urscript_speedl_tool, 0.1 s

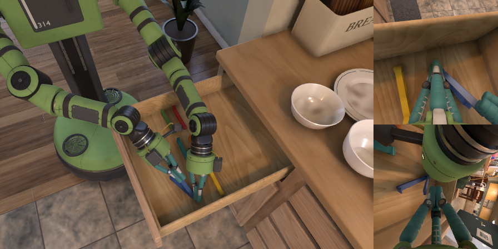R 17 759 296, 66 61 -45, 69 -73 2, 2. L 74 825 259, -1 74 -67, -74 -46 -49, 2. Camera 843, 4 85 53, 100 -5 0

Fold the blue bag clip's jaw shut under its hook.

speedl(in_tool([0.000, 0.000, 0.000, 0.00, 0.00, 0.00]), a=5) # right
rq_move(255) # right
speedl(in_tool([-0.004, -0.003, 0.006, 0.00, 0.00, 0.00]), a=5) # left
rq_move(255) # left
